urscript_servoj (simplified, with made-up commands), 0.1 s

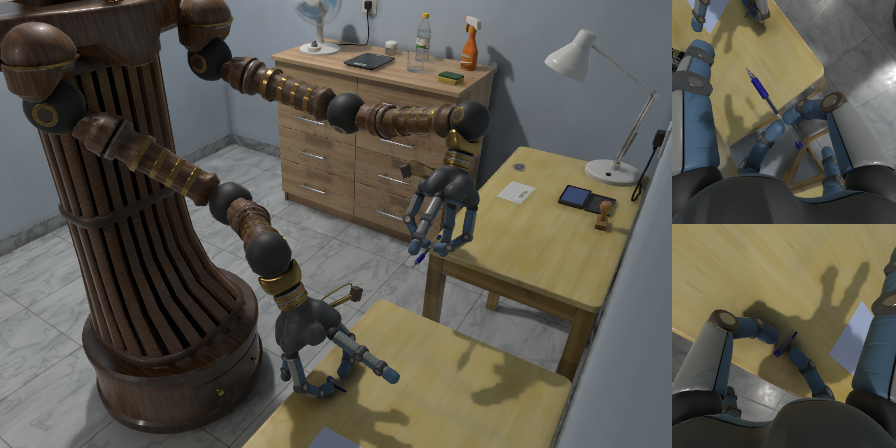R joints -39 54 68 93 -33 -83 54, 878 -272 3, 54 -1 -84, -3 -100 0, 26, tips 0 -23 162, 146 0 158, 0 23 163, -146 0 158. L joints 12 74 -45 48 76 -93 31, 911 33 148, 3 -53 -84, -100 -6 1, 4, tips 0 12 162, 120 0 176, 0 -12 162, -115 0 177. Torso joints 149. Camera 1252 -838 794, -47 70 -54, 83 56 0
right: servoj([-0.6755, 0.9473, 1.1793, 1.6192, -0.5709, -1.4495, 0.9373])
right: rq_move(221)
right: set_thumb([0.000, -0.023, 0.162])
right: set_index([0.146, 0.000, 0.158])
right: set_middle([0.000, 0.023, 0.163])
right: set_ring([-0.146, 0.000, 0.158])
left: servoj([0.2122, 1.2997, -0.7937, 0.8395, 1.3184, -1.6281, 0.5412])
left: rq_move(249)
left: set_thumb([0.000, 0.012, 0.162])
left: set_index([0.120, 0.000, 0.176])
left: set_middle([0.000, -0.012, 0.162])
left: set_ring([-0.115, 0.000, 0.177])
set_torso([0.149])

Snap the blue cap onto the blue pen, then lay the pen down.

right: servoj([-0.6760, 0.9457, 1.1803, 1.6188, -0.5691, -1.4468, 0.9374])
right: rq_move(224)
right: set_thumb([0.000, -0.020, 0.162])
right: set_index([0.147, 0.000, 0.157])
right: set_middle([0.000, 0.020, 0.163])
right: set_ring([-0.146, 0.000, 0.157])
left: servoj([0.2113, 1.3004, -0.7936, 0.8367, 1.3186, -1.6278, 0.5398])
left: rq_move(255)
left: set_thumb([0.000, 0.007, 0.159])
left: set_middle([0.000, -0.004, 0.156])
